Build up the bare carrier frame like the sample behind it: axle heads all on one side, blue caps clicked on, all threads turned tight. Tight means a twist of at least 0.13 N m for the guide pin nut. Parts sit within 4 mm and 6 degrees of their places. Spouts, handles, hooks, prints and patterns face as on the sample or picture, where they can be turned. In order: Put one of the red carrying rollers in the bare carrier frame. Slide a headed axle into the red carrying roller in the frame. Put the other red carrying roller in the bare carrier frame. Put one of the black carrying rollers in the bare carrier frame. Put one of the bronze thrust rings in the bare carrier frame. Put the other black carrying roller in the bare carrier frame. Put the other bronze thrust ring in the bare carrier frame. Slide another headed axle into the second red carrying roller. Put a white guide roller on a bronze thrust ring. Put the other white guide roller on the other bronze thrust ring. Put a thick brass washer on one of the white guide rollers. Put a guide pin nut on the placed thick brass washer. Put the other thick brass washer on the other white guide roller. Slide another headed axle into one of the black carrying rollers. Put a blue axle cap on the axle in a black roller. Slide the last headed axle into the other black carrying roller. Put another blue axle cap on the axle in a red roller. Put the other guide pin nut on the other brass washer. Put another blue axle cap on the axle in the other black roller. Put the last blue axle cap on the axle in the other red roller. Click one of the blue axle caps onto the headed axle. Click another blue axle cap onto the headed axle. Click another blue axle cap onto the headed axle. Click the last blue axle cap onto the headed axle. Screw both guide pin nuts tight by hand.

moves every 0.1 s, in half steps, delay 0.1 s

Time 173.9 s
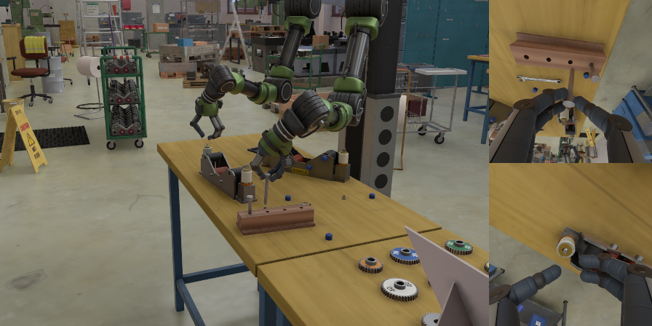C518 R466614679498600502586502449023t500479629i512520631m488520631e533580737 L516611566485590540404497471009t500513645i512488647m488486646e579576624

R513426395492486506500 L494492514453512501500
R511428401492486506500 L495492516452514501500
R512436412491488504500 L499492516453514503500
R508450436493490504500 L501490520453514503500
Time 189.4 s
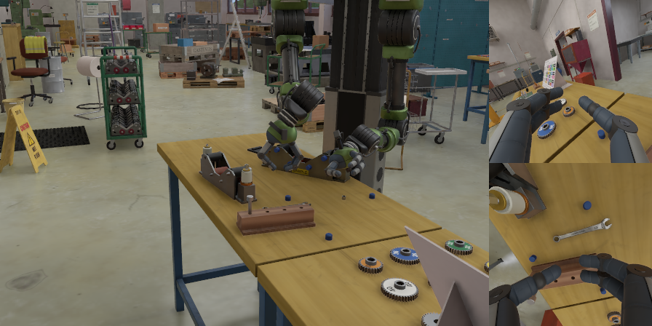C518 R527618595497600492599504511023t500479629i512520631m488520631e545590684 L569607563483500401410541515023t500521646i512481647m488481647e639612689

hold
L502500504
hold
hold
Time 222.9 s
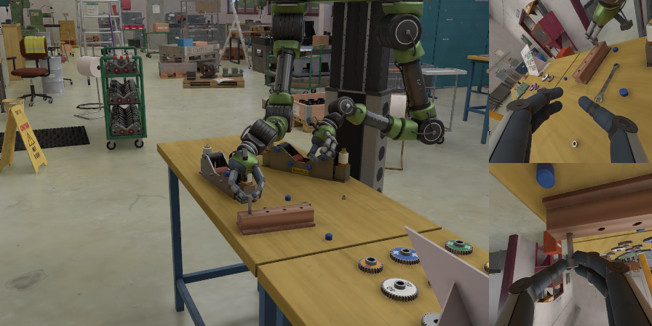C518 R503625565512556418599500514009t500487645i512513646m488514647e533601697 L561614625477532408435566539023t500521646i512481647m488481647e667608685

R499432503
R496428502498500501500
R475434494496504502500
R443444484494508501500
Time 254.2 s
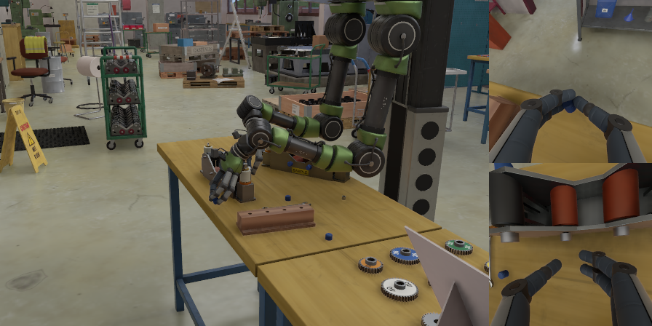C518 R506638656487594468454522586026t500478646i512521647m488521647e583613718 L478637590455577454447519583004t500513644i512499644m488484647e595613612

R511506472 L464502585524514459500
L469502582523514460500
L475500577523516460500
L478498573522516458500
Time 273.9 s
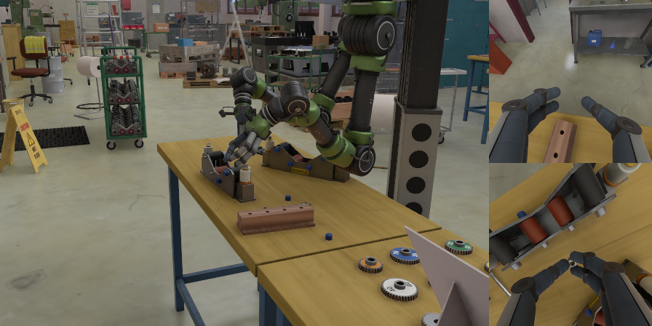C518 R497617666500600500503500600000t500490644i512508646m488506646e567603712 L494599565437564455454516587032t500525646i512477647m488476646e590614617

R383472584501522502500 L630512438489484510500
R388484580500522500500 L627518437490484507500
R398498573500522500500 L627524437492484506500
R419512558500518500500 L626536447493484504500
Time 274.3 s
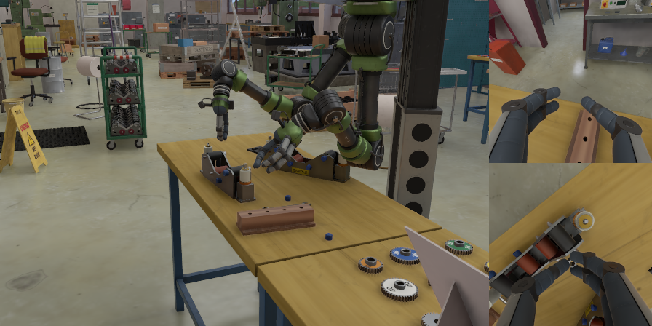C518 R477612679500600501515499599000t500490644i512508646m488506646e555595716 L515601555438557446445518582032t500525646i512477647m488476646e600614630

R451522537500512500500 L622552462494480501500
R478522520 L615570488492476497500
R495514507 L604582522491470495500
R499506503499502503500 L596592542491468495500
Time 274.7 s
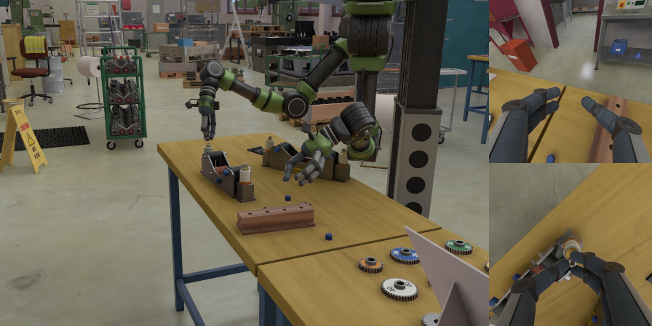C518 R466615687501600500523499597000t500490644i512508646m488506646e549591719 L535608548443554438437520575032t500525646i512477647m488476646e600612644

Rt500506498i500495498m500494497 L592598546493466495500
L587598535495466494500
R503498501500500500500 L577596520497466490500
L560580508498472492500
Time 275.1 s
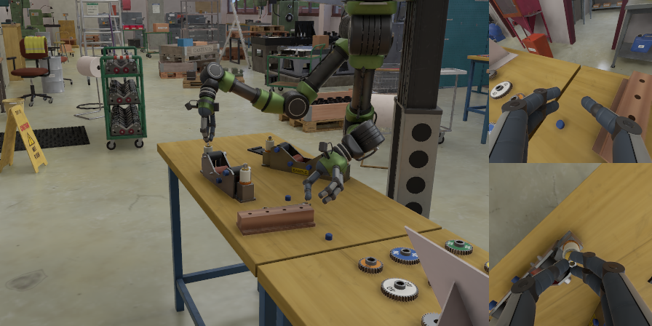C518 R466616687500600500524500597000t500490645i512508646m488506646e549592719 L550623554456552427426525562032t500525646i512477647m488476646e600602668

L544560503499478494500
L530538501500486496500
L516520501
hold
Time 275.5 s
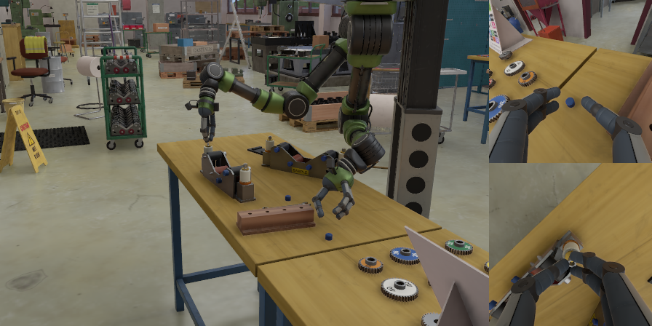C518 R466616687500600500524500597000t500490645i512508646m488506646e549592719 L559635555469553421419529551032t500525646i512477647m488476646e598597675

hold
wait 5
L502498499
R502498499 L501500497
L500500496
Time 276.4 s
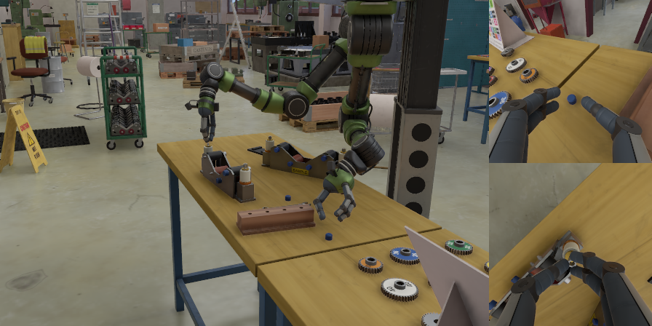C518 R466616687500600500524500597000t500490645i512508646m488506646e549592719 L559636555470553421418529550032t500525646i512477647m488476646e598597676

hold
hold
R502498499
hold
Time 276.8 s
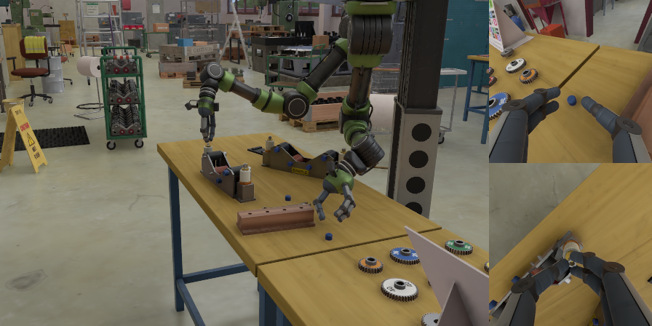C518 R466616687500600500524500597000t500490645i512508646m488506646e549592719 L559636554470553421418529550032t500525646i512477647m488476646e599597675

hold
R504500498 L499512494
L497526486
R506502499 L494540474
R506504499503500501500 L491546469
R504506500 L492544470
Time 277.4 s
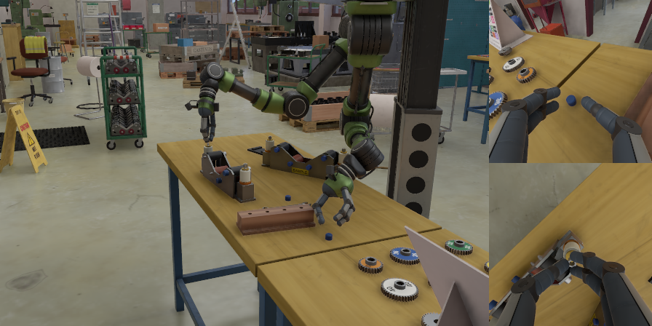C518 R466616687500600500524500597000t500490645i512508646m488506646e549592718 L558639552470553421418529550032t500525646i512477647m488476646e599599673

R504506498 L494534478
R502506499 L498520487
R503508501 L499508494
hold
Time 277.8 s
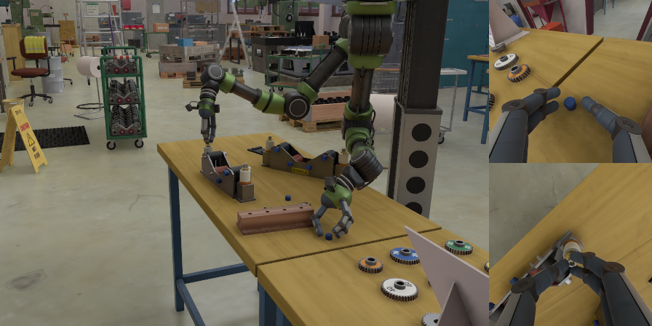C518 R466617686500600501524499597000t500490645i512508646m488506646e550592718 L557645548470553421418529550031t500524646i512477647m488476646e600601668

R503506501
hold
hold
hold
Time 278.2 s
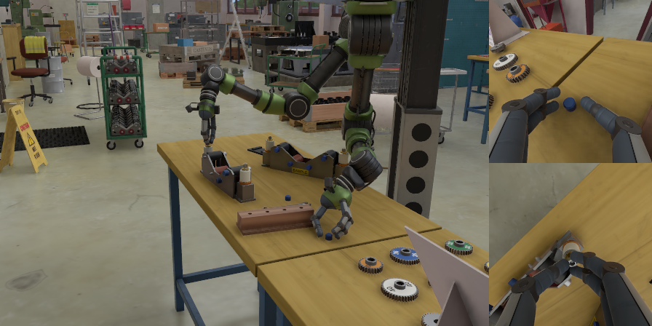C518 R466619687500600501524499597000t500490645i512508646m488505646e550592718 L557645548470553421418529550031t500524645i512477647m488476646e600602668

Lt500502500
hold
hold
Lt500502501
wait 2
Rt500503499i500497499m500498499 Lt500496500i500505500m500505500
Rt500501500i500499500m500500501
Rt500498500i500502500m500501500 Lt500495500i500505500
Rt500497500i500503500m500503500 Lt500496500i500505500m500505500
Rt500496500i500504500m500504500 Lt500496500i500505500m500505500
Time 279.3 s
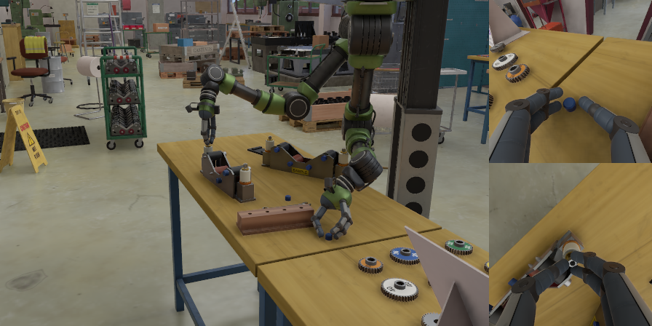C518 R466618687500600501524499597002t500489645i512509646m488507646e550592718 L557646548470553421418529550023t500520645i512481647m488480646e600602668

Rt500492500i500509500m500511500 L503500501t500496500i500505500m500505500
Ri500510500m500513500 Lt500496500i500505500m500505500
Ri500507500m500509500 Lt500496500i500505500m500505500
Ri500503500 Lt500501500i500505500m500500499
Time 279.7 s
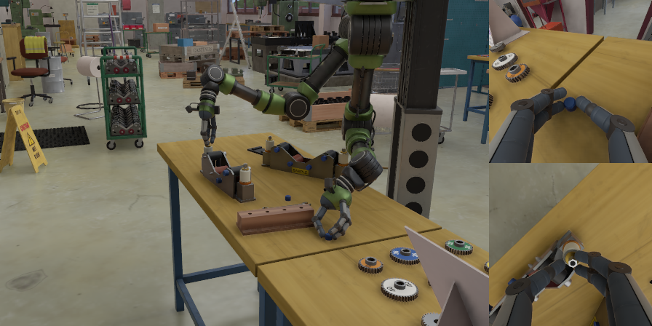C518 R466619687500600501524499597017t500482645i512517646m488515646e550592718 L557646548470553421418529550014t500516645i512486647m488485647e600602668

Rt500499501m500500501 Li500505500
Li500505500
Ri500499500 Li500505500
Lt500496499i500501499m500502500
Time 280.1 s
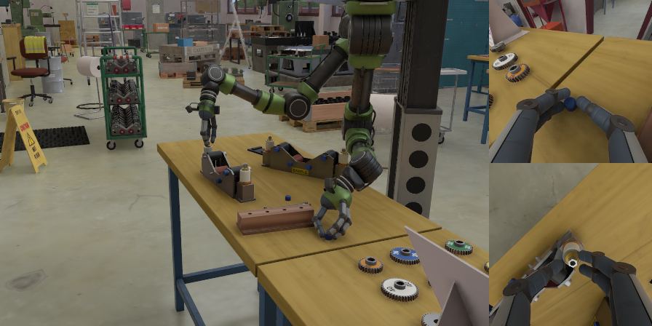C518 R466619687500600501524499597022t500480645i512520646m488519647e550592718 L557646548470553421418529550012t500517645i512492647m488484646e600602668

Lt500493498i500503498m500505499
Lt500491497i500504497m500507498
Lt500494498i500502498m500506498
R503490501 Li500502499m500507498
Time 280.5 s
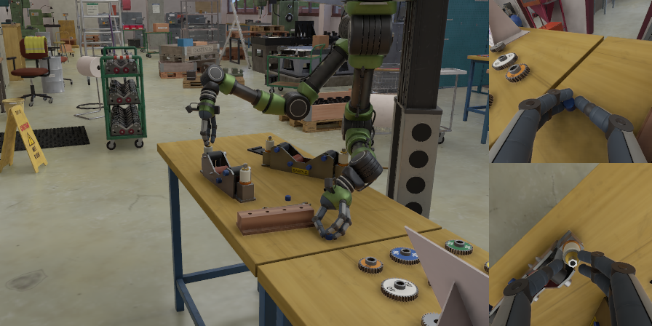C518 R466619687500600501524499597022t500480646i512519646m488519647e550592718 L557646548470553421418529550007t500514645i512496645m488485646e600602668

R503476501
R503466501 Lm500508498
R502462499
R500468500
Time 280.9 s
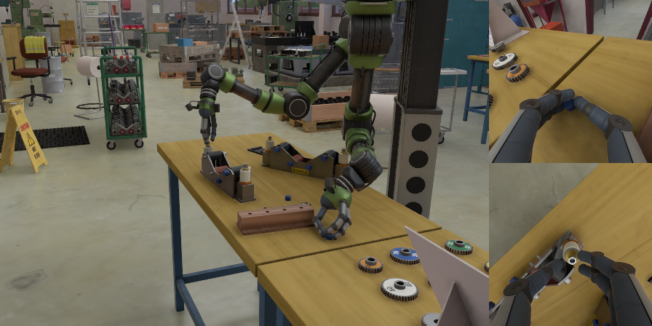C518 R467616687500600501524499597022t500480646i512519646m488519647e550592718 L557646548470553421418529550005t500513644i512498644m488485647e600602668

hold
R503490501
hold
L503494501
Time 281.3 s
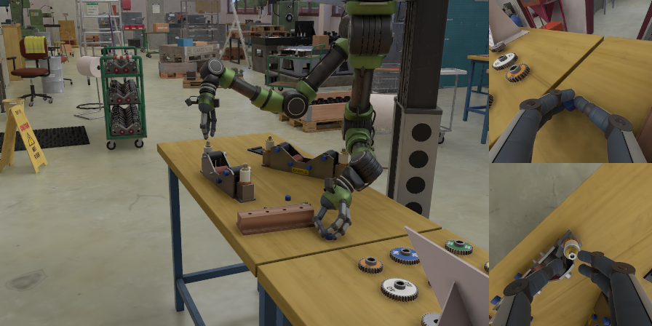C518 R466612687500600501524499597022t500480646i512519646m488519647e548591718 L557646548470553421418529550005t500513644i512498644m488485647e600602668

L503484501
L503476501
L502472499
L502478499
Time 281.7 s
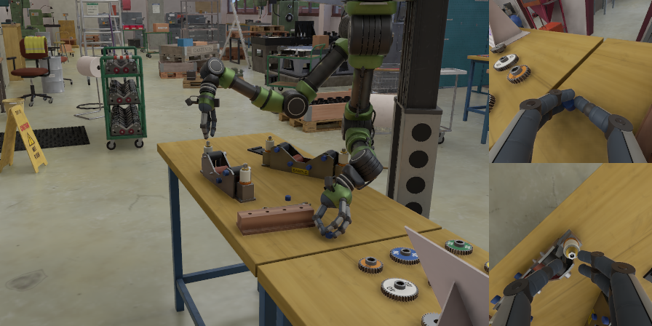C518 R466612687500600501524499597022t500480646i512519646m488519647e548591718 L557644548470553421418529550005t500513644i512498644m488485647e600602668

hold
hold
hold
Lt500496499m500509497
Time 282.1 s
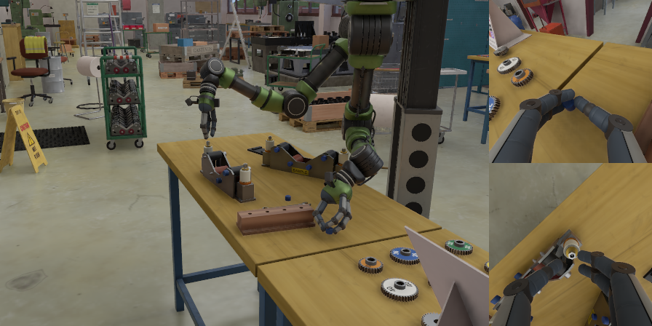C518 R466612687500600501524499597022t500480646i512519646m488519647e548591718 L557641548470553421418529550005t500513644i512498644m488485647e600602668

hold
hold
hold
R514496502 L500482504504502503500
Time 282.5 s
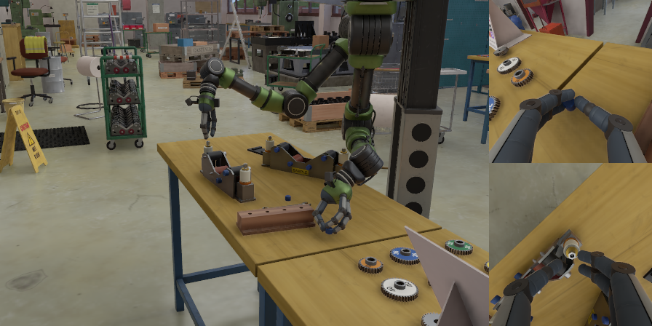C518 R466612687500600501524499597022t500480646i512519646m488519647e548591718 L557641548470553421418529550005t500514645i512498644m488485647e600602668

R530494503 L495464513509504505500
R562500508 L487440537519510506500
R588510515 L477424562526518507500
R605534518499498498500 L465420573533526508500
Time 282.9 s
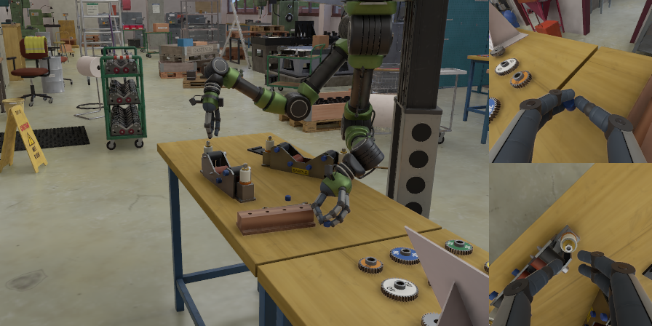C518 R472612687500600501524499597022t500480646i512519646m488519647e551593718 L555635551467557425419524554005t500514645i512498644m488485647e600601668

R605554518 L453426568537532507500t500494498i500501500m500509496
R581570507 L442436535537534502500
R555574493502500499500 L434446506537536498500
R526562485502502499500 L430456494538536495500
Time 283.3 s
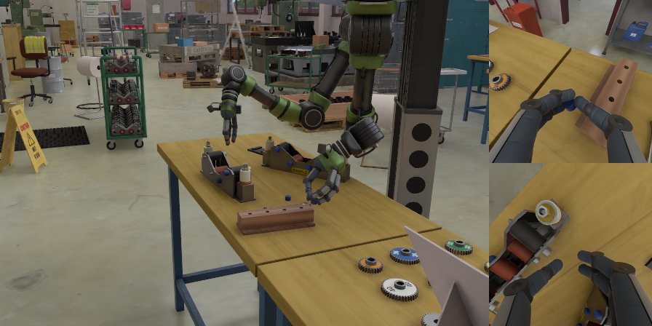C518 R487621690500600501523499597022t500480646i512519646m488519647e565603721 L547624561454569444429509570005t500514645i512498644m488486646e601604664

R510546484 L425466506539536494500
R502524490 L416478537537532493500
L405488569534526492500
L398498592529522490500
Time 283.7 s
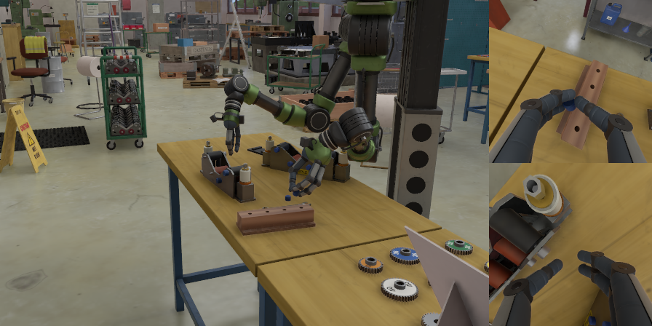C518 R489628687501600502524498597022t500480646i512519646m488519647e571605721 L534619563448580469444495582005t500514645i512499644m488486646e600612641

R504500503 L394502601524520490500
L394506601522518489500
L391508600521518488500
L391510600520518486500
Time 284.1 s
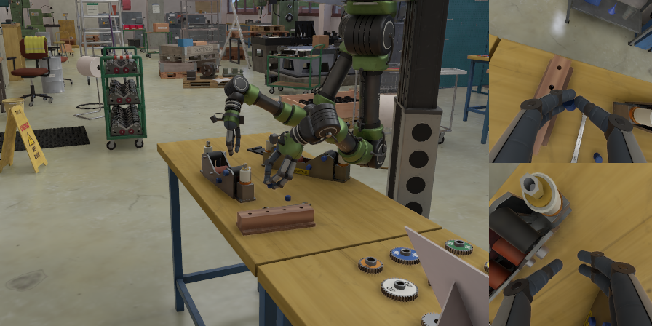C518 R489628687501600502524498597022t500480646i512519646m488519647e571606721 L516620580451586486452487587005t500514645i512499644m488486646e602614631

L391508600519520484500
L391506600519520484500
L391506600518520482500
L390506603519520480500
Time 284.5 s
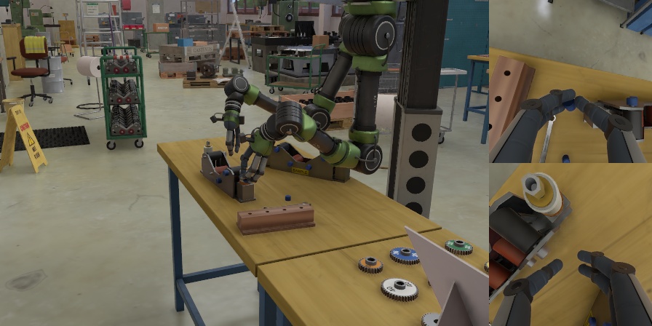C518 R489628687501600502524498597022t500480646i512519646m488519647e571606721 L498622596459591500460482590005t500514645i512499644m488486646e594615621

L390506603517520476500
L394506606516522474500
L396506607515524472500
L404508614516526470500
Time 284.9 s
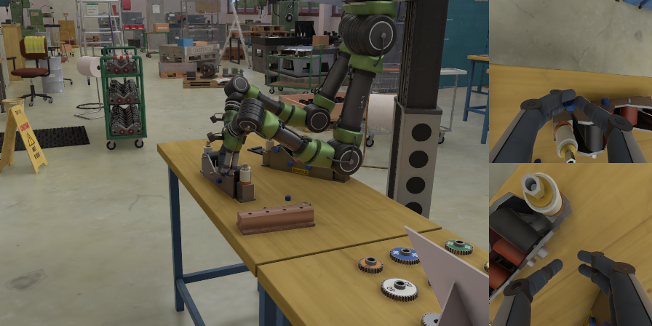C518 R489628687501600502524498597022t500480646i512519646m488519647e571606721 L481623613474596513468478592005t500514645i512499644m488486646e577613614

L410510620515526468500
L419512625516526465500
L427514627515526463500
L436514627516528461500
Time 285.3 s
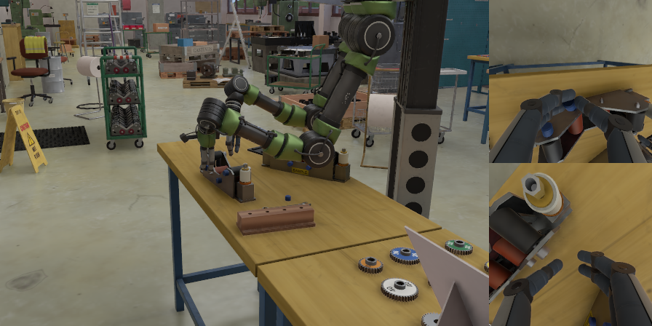C518 R489628687501600502524498597022t500480646i512519646m488519647e571606721 L468625630492597523476476594005t500514645i512499644m488486646e556607614

L441514625515528462500
L450512620514528460500
L458510614514526460500
L472506601513524463500
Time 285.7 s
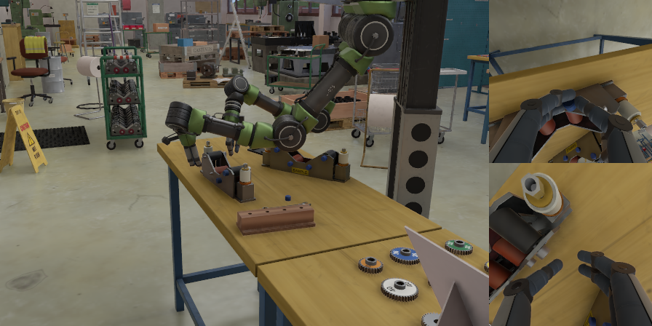C518 R489628687501600502524498597022t500480646i512519646m488519647e571606721 L457628653522593531487472595005t500514645i512499644m488486646e535595619

L486504585511520468500
L503500561506514477500
L514498538505508487500
L518498518
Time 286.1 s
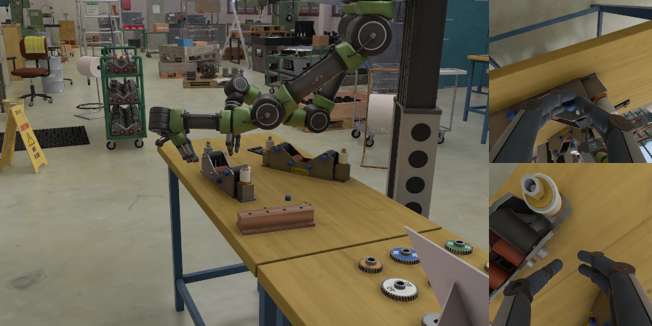C518 R489628687501600502524498597022t500480646i512519646m488519647e571606721 L454629666542585532492469595005t500514645i512499644m488486646e520579625

hold
hold
hold
hold
hold
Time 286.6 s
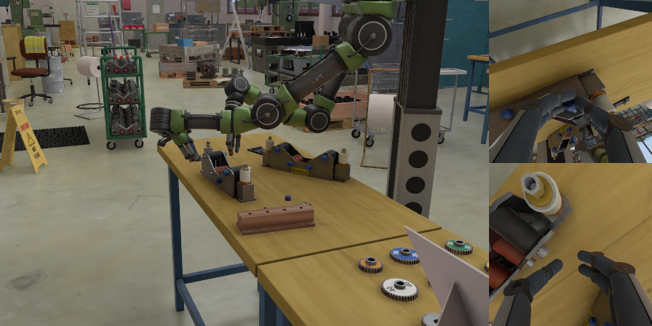C518 R489628687501600502524498597022t500480646i512519646m488519647e571606721 L456629667543584532492468594005t500514645i512499644m488486646e520578626

hold
R497498499 L505498502
R492500497 L506498504
R488500495 L509498505501498497500
R488500495 L512500505
